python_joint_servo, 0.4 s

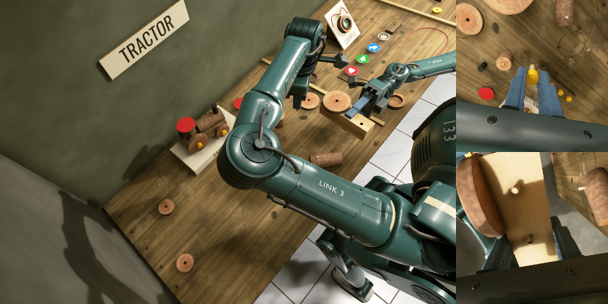R joints 24 53 -53 125 -44 30 5, 317 -12 140, 3 100 0, -1 0 -100, 47. L joints 116 27 -103 100 -67 84 -81, 428 72 217, 0 -1 -100, -49 87 -1, 16. Torso joints 346. Base. Camera 140 469 827, 45 -24 -86, -68 -72 -16
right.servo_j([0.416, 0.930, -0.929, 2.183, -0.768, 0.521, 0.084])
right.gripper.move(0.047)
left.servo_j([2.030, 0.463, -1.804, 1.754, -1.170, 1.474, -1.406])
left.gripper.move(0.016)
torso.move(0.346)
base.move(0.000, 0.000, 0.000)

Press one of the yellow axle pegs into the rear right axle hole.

right.servo_j([0.415, 0.930, -0.929, 2.184, -0.768, 0.520, 0.083])
right.gripper.move(0.037)
left.servo_j([2.045, 0.285, -1.699, 1.749, -1.112, 1.493, -1.405])
left.gripper.move(0.000)
